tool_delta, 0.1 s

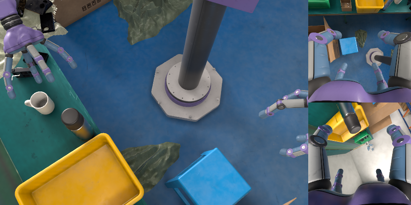R -366 887 402, 40 56 -73, 50 -80 -33, 195, tips 0 -110 179, 109 0 179, 0 110 179, -109 0 179. L 384 833 222, -55 83 -12, -81 -49 31, 145, tips 0 83 179, 82 0 179, 0 -82 179, -81 0 179. Camera 1289, 0 94 34, 100 0 0

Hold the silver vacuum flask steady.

R487498517487487506500t500500500i500500500m500500500r500500500 L513509505491506497501t500501500i502500500m500498500r499500500
